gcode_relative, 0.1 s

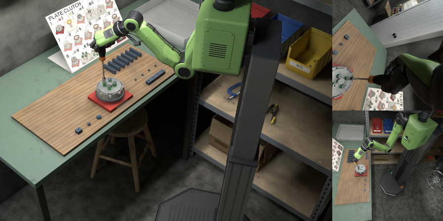R 544 -196 1160, 36 -48 -80, 80 60 0, 27, tips 15 25 124, 23 67 126, 6 68 126, -10 40 65. Base. Camera -8 1325 2317, 12 -72 -69, -98 -20 4

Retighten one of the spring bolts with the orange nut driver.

G91 G1 X0.0 Y0.0 Z0.0 A0.0 B0.0 C0.0 S10.2
M100 (thumb) 1.1 5.4 -4.4
M100 (index) -0.5 -3.6 -2.1
M100 (middle) -0.5 -3.5 -2.1
